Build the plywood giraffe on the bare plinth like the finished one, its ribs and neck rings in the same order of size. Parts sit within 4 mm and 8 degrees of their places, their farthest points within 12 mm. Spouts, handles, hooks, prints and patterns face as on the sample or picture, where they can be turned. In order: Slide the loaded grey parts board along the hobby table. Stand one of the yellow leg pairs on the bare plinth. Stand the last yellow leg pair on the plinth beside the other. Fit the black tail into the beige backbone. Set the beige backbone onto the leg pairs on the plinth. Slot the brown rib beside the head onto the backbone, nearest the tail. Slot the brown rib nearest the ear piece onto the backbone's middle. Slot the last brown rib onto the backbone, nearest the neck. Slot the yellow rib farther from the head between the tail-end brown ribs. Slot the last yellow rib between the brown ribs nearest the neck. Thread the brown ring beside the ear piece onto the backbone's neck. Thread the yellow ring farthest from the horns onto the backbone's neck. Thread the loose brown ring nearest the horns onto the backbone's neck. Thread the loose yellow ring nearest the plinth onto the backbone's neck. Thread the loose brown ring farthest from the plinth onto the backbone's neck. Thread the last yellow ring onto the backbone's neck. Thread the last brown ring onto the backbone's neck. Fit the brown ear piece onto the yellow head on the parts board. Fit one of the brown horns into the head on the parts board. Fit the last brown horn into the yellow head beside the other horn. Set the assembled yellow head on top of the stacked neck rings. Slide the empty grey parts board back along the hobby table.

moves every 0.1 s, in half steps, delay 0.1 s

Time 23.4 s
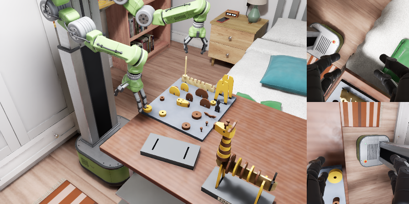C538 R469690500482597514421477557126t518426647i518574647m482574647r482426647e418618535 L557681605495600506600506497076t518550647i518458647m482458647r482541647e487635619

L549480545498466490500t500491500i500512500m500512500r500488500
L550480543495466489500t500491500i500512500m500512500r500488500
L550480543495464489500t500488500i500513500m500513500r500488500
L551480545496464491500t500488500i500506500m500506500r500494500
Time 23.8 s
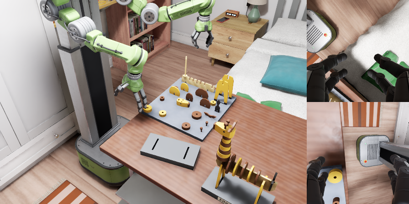C538 R469690500482597514421477557126t518426647i518574647m482574647r482426647e418618535 L568677615500600502597499523051t518539647i518472647m482472647r482527647e493633622

L551480545496464491500t500487500i500506500m500506500r500495500
L548480543494464491500t500493499i500502499m500502499r500498499
L548480543494464491500t500492497i500515495m500515495r500485495
L548480543494464491500t500497500i500501500m500501500r500499500
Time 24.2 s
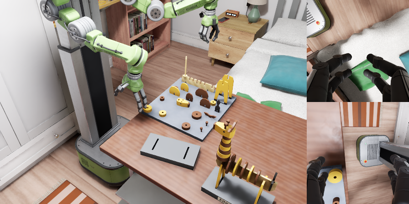C538 R469690500482597514421477557126t518426647i518574647m482574647r482426647e418618535 L579673624506600499587495549028t518524647i518480647m482480647r482520647e501629625

L550480543493464489500t500496499i500504499m500504499r500496499
L548480543492464492500t500488497i500513495m500513495r500487495
L549480545492464492500t500499501i500496501m500496501r500504501
L548478543492464492500
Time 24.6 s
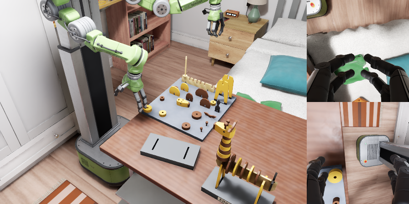C538 R469690500482597514421477557126t518426647i518574647m482574647r482426647e418618535 L591670633512599496571494570013t518517645i518489644m482489644r482511644e508625630

L548480543490466492500
L545480540490468492500
L540482535492470494500
L532484529493476496500
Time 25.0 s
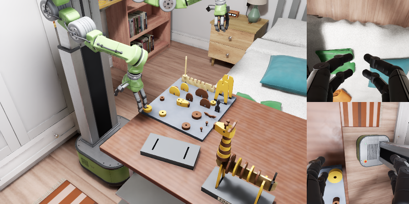C538 R469690500482597514421477557126t518426647i518574647m482574647r482426647e418618535 L601666642518598493553497585021t518519647i518482646m482482646r482518646e516620635

L524486523495482495500
L514484515497488497500
L506486507498492499500
L500490502
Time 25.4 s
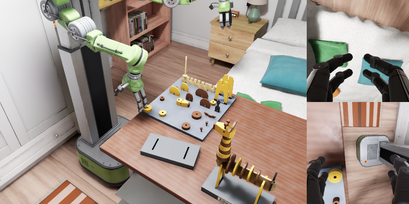C538 R469690500482597514421477557126t518426647i518574647m482574647r482426647e418618535 L608663648522597491537500593022t518519647i518482646m482482646r482518646e520616638

hold
hold
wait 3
L498496499
Le498490499
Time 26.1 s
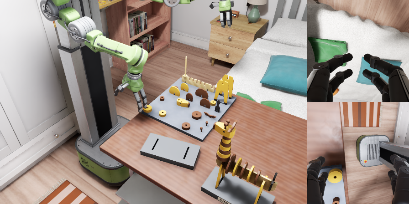C538 R469690500482597514421477557126t518426647i518574647m482574647r482426647e418618535 L609662648522597491536500593022t518519647i518482646m482482646r482518646e520615638

hold
L496498499
hold
B502495498
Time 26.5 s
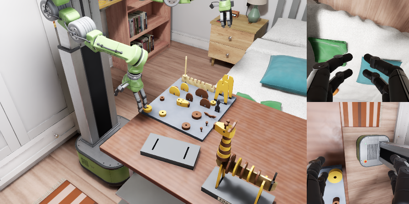C538 R469690500482597514421477557126t518426647i518574647m482574647r482426647e418618535 L609662648522597491536500593022t518519647i518482646m482482646r482518646e520614638

B505486494
B508476490
B511466486
B514457482
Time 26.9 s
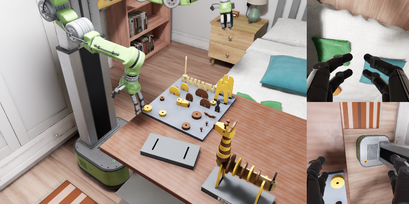C538 R465690493482597513423477559126t518426647i518574647m482574647r482426647e416618530 L608663638522597490538501592022t518519647i518482646m482482646r482518646e519615631

B517449479
B518444476
B519440474
B520436473
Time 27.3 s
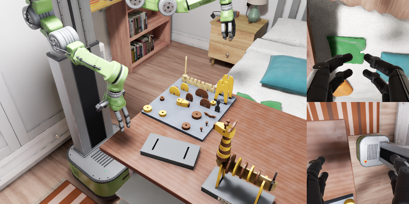C538 R450690466483597515427477564126t518426647i518574647m482574647r482426647e405618509 L602662601521597489544500590022t518519647i518482646m482482646r482518646e514615604

B521435473
B521435473
B520433471
B520438477
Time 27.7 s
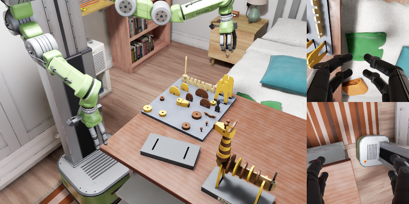C538 R431688441484598515432478570126t518426647i518574647m482574647r482426647e388618483 L594662564520597486551502586022t518519647i518481646m482481646r482519646e505615568

B519444478
B516452479
L477492507 B513460482
B509471487
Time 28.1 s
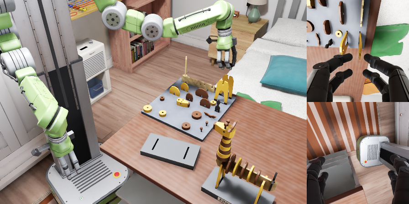C538 R411691411486597519437477574126t518426647i518574647m482574647r482426647e371618461 L582661522520597487557499582022t518519647i518481646m482481646r482519646e491617536

L503510519 B506481491
B503491495
hold
hold
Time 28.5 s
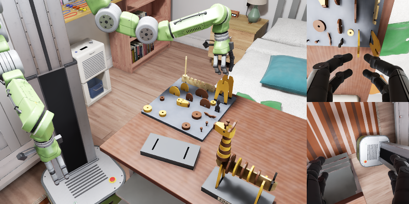C538 R405689407486597518439477576126t518426647i518574647m482574647r482426647e364618453 L578662514519597485559501581022t518519647i518481646m482481646r482519646e486616525

hold
hold
hold
hold
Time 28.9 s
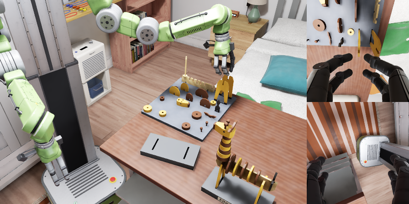C538 R405690406486597518439477576126t518426647i518574647m482574647r482426647e364618453 L578662514519597486559500581022t518519647i518481646m482481646r482519646e486617525

hold
hold
R497502499 L495506498502500503500
L492510498507500508500
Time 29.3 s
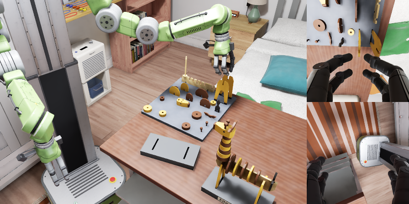C538 R405690406486597518439477576126t518426647i518574647m482574647r482426647e364618453 L578662514519597486559500581022t518519647i518481646m482481646r482519646e486617525

L493514499513500516500
L496514500516500521500
L496516500514500522500
L493518499512500518500
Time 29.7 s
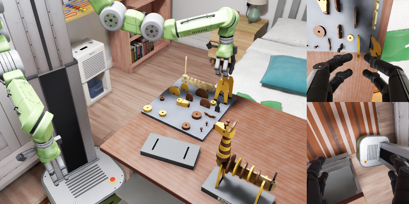C538 R405690406486597518439477576126t518426647i518574647m482574647r482426647e364618453 L579665514507600495559500581022t518519647i518481646m482481646r482519646e492612523

L490518499509500511500
L488516500
L487508501
hold
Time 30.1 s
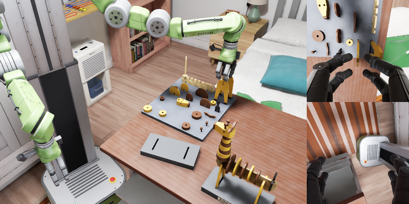C538 R405690406486597518439477576126t518426647i518574647m482574647r482426647e364618453 L579670514499600500559500581022t518519647i518481646m482481646r482519646e497607521

hold
R497502499
hold
hold
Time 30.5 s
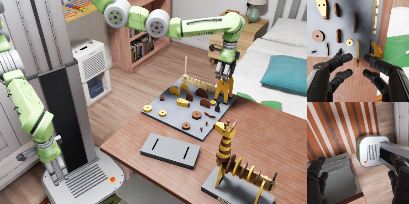C538 R405690406486597518439477576126t518426647i518574647m482574647r482426647e364618453 L579670514500600500559500581022t518519647i518481646m482481646r482519646e497607521

hold
L487500498
hold
hold
hold
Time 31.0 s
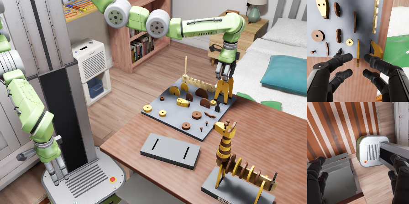C538 R405690406486597518439477576126t518426647i518574647m482574647r482426647e364618453 L579670514500600500559500581022t518519647i518481646m482481646r482519646e497607521

L485512502
L485524502500502500500
L485532502
L487528501t500497500i500502500m500502500r500498500
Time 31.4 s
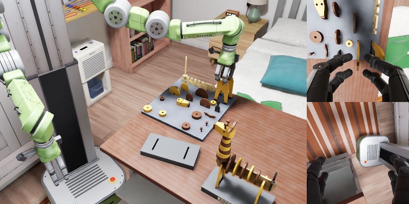C538 R405690406486597518439477576126t518426647i518574647m482574647r482426647e364618453 L579674514500600500559500580022t518519647i518481646m482481646r482519646e497608521

L486522499t500494500i500505500m500505500r500496500
L487510498r500496500
L486502499t500494500i500505500m500505500r500496500
Lt500494500i500505500m500505500r500496500
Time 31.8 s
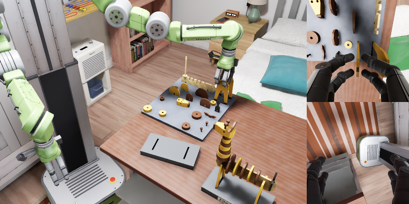C538 R405690406486597518439477576126t518426647i518574647m482574647r482426647e364618453 L579678514499600500559500580012t518513647i518486646m482486646r482515646e497609521

Lt500494500i500505500m500505500r500496500
Lt500494500i500505500m500505500r500496500
L487486498t500499499i500505500m500505500r500496500
L487470498t500500499i500500499m500500499r500496500
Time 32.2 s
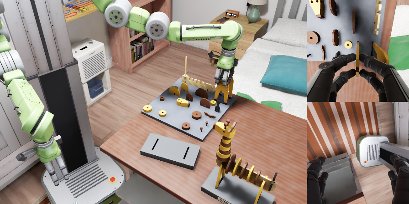C538 R405690406486597518439477576126t518426647i518574647m482574647r482426647e364618453 L578678515500600500559500580003t518508648i518489647m482490647r482511646e497610521

L485444494500502500500i500500499m500500499r500495500
L481426486500506500500t500494498i500505498m500505498r500496498
L468420463500516500500t500491497i500513496m500513495r500492496
L453426441500526500500t500487495i500519492m500520492r500487493
